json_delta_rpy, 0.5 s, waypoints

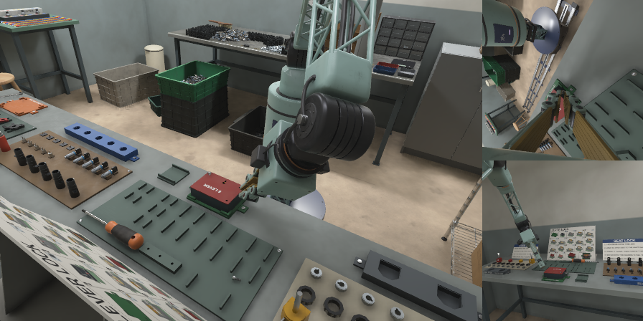R 750 165 925, -29 -53 -80, 79 34 -51, 7. Base. Camera 1243 420 1386, -72 -41 -56, -52 85 5

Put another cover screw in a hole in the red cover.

{"arm": {"position": {"x": 25.4, "y": -27.2, "z": 7.5}, "rotation": {"roll": 30.8, "pitch": 5.8, "yaw": 20.9}, "grip": 0.00}}
